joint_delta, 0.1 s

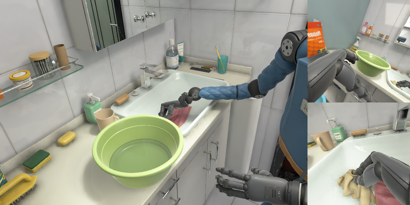R joints 3 33 14 80 51 -32 39, 538 -511 793, 57 48 -67, 65 -76 0, 0, tips 16 35 124, 24 50 125, 6 50 125, -12 43 119. L joints -5 21 -20 136 29 -41 53, 403 50 979, 21 -87 -45, -97 -12 -23, 96, tips 17 13 122, 29 -106 124, 6 -107 125, -18 -107 121. Torso joints 374. Camera 669 493 1533, -8 -85 -53, -99 15 -8

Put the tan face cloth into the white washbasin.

R504497491480511516484500t506537482i498478489m500488493r500501500
